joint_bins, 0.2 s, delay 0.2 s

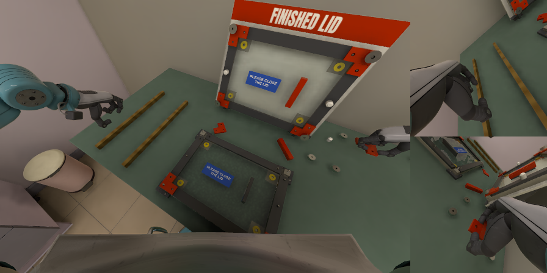R joints 10 71 14 70 103 -93 -83, 388 -564 87, 0 -1 -100, 46 89 0, 14, tips 18 26 107, 18 66 108, 6 44 63. L joints 54 73 -42 120 66 -64 25, 493 321 138, 1 0 -100, -95 31 -1, 22, tips 17 -22 106, 17 -73 108, 6 -44 74. Torso joints 258. Base. Head 0 55. Camera 160 0 501, 57 0 -82, 0 -100 0

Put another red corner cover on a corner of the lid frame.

96 117 153 168 132 122 130 0 128 128 128 128 128 128 128 128 128 128 128 128 128 128 128 128 59 128 128 128 128 128 128 128 128 128 128 128 128 128 128 128
